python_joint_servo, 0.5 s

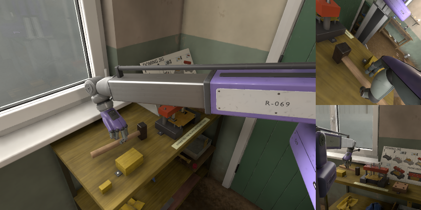R joints 8 78 303 9 -108 -167, 720 -83 827, 10 -1 -99, -93 36 -10, 38, tips 15 21 122, 23 74 123, 6 74 123, -8 31 78, -18 32 70. Torso joints 703. Base. Camera 398 419 1367, 25 -80 -55, -95 -31 3
arm.servo_j([0.143, 1.360, 0.303, 0.153, -1.889, -2.913])
arm.gripper.move(0.038)
arm.move_thumb(0.015, 0.021, 0.122)
arm.move_index(0.023, 0.074, 0.123)
arm.move_middle(0.006, 0.074, 0.123)
arm.move_ring(-0.008, 0.031, 0.078)
arm.move_little(-0.018, 0.032, 0.070)
torso.move(0.703)
base.move(0.000, 0.000, 0.000)

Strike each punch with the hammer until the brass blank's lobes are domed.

arm.servo_j([0.141, 1.302, 0.314, 0.150, -1.830, -2.927])
arm.move_ring(-0.009, 0.031, 0.078)
arm.move_little(-0.018, 0.033, 0.070)
